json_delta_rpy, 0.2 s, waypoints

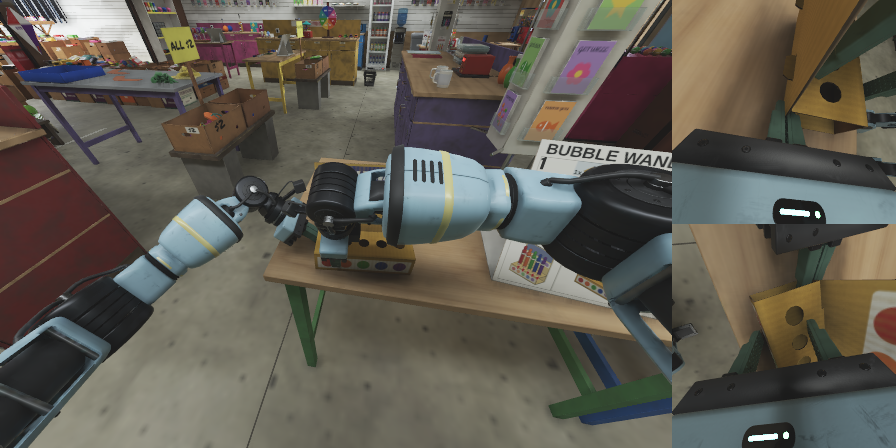R 558 19 57, 35 -1 -94, 94 -3 35, 62. L 618 55 17, -3 -78 -62, -100 2 2, 1. Base. Head 3 43. Camera 225 4 438, 73 4 -68, 5 -100 0

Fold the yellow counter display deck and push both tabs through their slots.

{"right": {"position": {"x": -1.5, "y": 0.2, "z": -0.1}, "rotation": {"roll": -0.1, "pitch": 0.5, "yaw": 0.1}}, "left": {"position": {"x": -0.8, "y": -0.1, "z": -4.3}, "rotation": {"roll": 1.0, "pitch": 0.1, "yaw": -0.1}, "grip": 0.00}, "base": {"forward": -0.1, "left": 0.2, "turn_left": 0.0}}
